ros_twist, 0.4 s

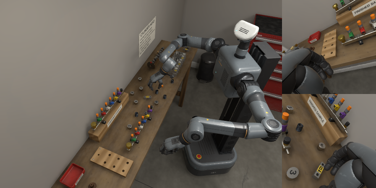R 556 -94 110, -4 1 -100, 100 3 -4, 33, tips 17 22 124, 26 71 125, 6 72 125, -13 40 67. L 560 463 162, 0 0 -100, -100 7 0, 41, tips 17 -18 124, 26 -75 124, 6 -76 125, -13 -40 67. Base. Camera 770 1046 1194, -6 -71 -71, -100 9 0

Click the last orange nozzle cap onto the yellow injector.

right_twist: {linear: {x: -0.116, y: -0.184, z: -0.065}, angular: {x: 0.02, y: -0.05, z: 0.33}}
right_gripper: {position: 0.033}
right_thumb: {thumb_x: 0.000, thumb_y: 0.000, thumb_z: 0.000}
right_index: {index_x: 0.000, index_y: 0.000, index_z: 0.000}
right_middle: {middle_x: 0.000, middle_y: 0.000, middle_z: 0.000}
right_ring: {ring_x: 0.000, ring_y: 0.000, ring_z: 0.000}
left_twist: {linear: {x: 0.000, y: 0.000, z: 0.000}, angular: {x: 0.00, y: 0.00, z: 0.00}}
left_gripper: {position: 0.041}
left_thumb: {thumb_x: 0.000, thumb_y: 0.000, thumb_z: 0.000}
left_index: {index_x: 0.000, index_y: 0.000, index_z: 0.000}
left_middle: {middle_x: 0.000, middle_y: 0.000, middle_z: 0.000}
left_ring: {ring_x: 0.000, ring_y: 0.000, ring_z: 0.000}
cmd_vel: {linear: {x: 0.000, y: 0.000}, angular: {z: 0.000}}
